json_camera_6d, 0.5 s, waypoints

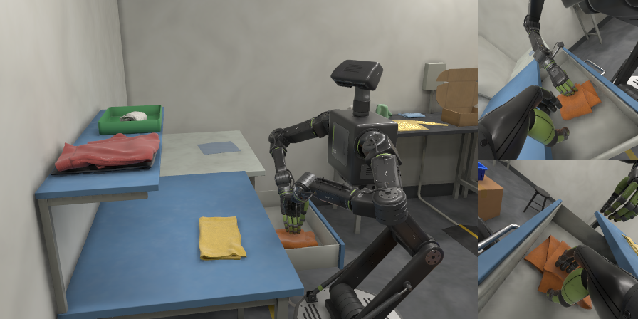R 241 297 1803, 9 97 22, 13 20 -97, 47, tips 15 16 125, 21 78 125, 4 78 125, -13 79 122, -28 81 109. L 226 220 1575, 0 92 40, 15 39 -91, 41, tips 15 -19 124, 21 -75 126, 4 -75 126, -13 -76 121, -27 -77 110. Base. Camera 1574, -1 -95 -31
{"right": {"position": [0.241, 0.297, 1.803], "rotation": [0.987, -0.115, 0.110, 0.132, 0.203, -0.970], "gripper": 0.047, "thumb": [0.015, 0.016, 0.125], "index": [0.021, 0.078, 0.125], "middle": [0.004, 0.078, 0.125], "ring": [-0.013, 0.079, 0.122], "little": [-0.028, 0.081, 0.109]}, "left": {"position": [0.226, 0.220, 1.575], "rotation": [0.989, -0.054, 0.136, 0.147, 0.394, -0.908], "gripper": 0.041, "thumb": [0.015, -0.019, 0.124], "index": [0.021, -0.075, 0.126], "middle": [0.004, -0.075, 0.126], "ring": [-0.013, -0.076, 0.121], "little": [-0.027, -0.077, 0.110]}, "base": [0.000, 0.000, 0.000]}

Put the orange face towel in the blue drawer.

{"right": {"position": [0.240, 0.298, 1.808], "rotation": [0.987, -0.113, 0.111, 0.130, 0.182, -0.975], "gripper": 0.054, "thumb": [0.015, 0.013, 0.125], "index": [0.021, 0.081, 0.125], "middle": [0.004, 0.081, 0.125], "ring": [-0.013, 0.082, 0.122], "little": [-0.028, 0.084, 0.109]}, "left": {"position": [0.226, 0.220, 1.575], "rotation": [0.989, -0.055, 0.136, 0.147, 0.393, -0.908], "gripper": 0.041, "thumb": [0.015, -0.019, 0.124], "index": [0.021, -0.075, 0.126], "middle": [0.004, -0.076, 0.125], "ring": [-0.013, -0.076, 0.121], "little": [-0.027, -0.078, 0.109]}, "base": [0.000, 0.000, 0.000]}
